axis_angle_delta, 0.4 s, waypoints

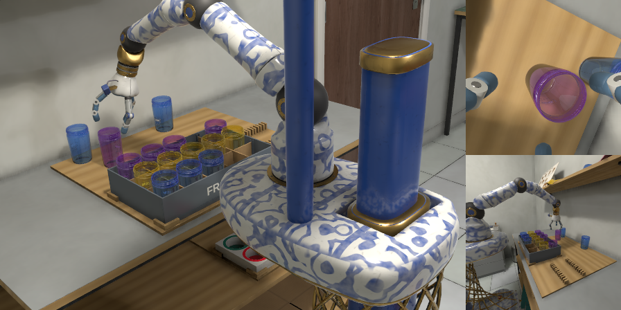R 708 70 160, 19 26 -95, 97 -17 15, 92, tips 0 -54 147, 47 27 147, -47 27 147. Base. Camera -713 924 803, 66 -61 -43, -70 -72 -5

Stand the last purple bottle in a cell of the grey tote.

position: 5.0 2.1 -0.5; rotation: 0.40 -0.85 -0.33 1.1; gripper: 9.2; thumb: 0.0 0.0 0.0; index: 0.0 0.0 0.0; middle: 0.0 0.0 0.0
base: 0.0 0.0 0.0
